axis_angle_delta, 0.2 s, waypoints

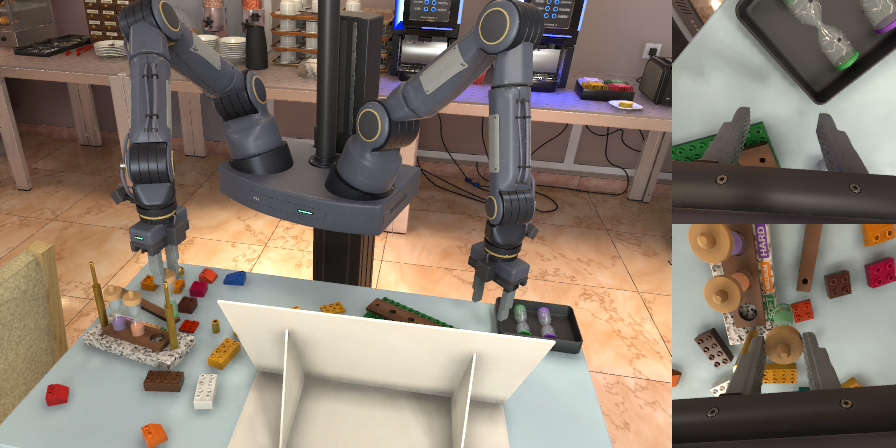R 528 -41 149, 0 0 -100, -99 -12 0, 32. L 213 513 76, 0 0 -100, 51 86 0, 59. Base. Camera 1158 632 742, -78 -39 -48, -46 89 3

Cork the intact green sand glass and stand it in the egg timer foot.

right position: 0.0 0.0 0.0; gripper: 0.0
left position: 1.9 -3.7 -0.4; rotation: 0.00 0.00 -1.00 22.0
base: 0.0 0.0 0.0
